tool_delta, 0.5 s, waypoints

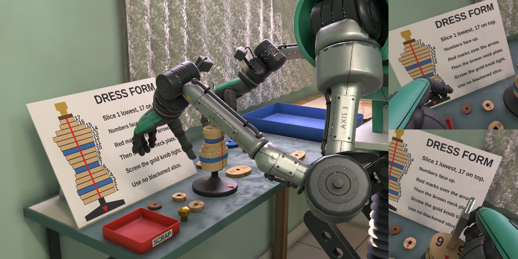R 46 327 1189, -23 92 -31, -79 1 62, 29, tips 16 16 124, 15 76 125, 7 45 63, -10 43 56, -22 41 51. L -60 323 995, 24 92 30, 79 0 -62, 96, tips 15 12 123, 21 -106 124, 4 -106 125, -13 -107 122, -28 -104 102. Camera 496, -1 27 96, 100 2 0

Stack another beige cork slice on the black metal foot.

R462520457503501500514t499491500i500510500m500499510r500498508l501498506 L500500500
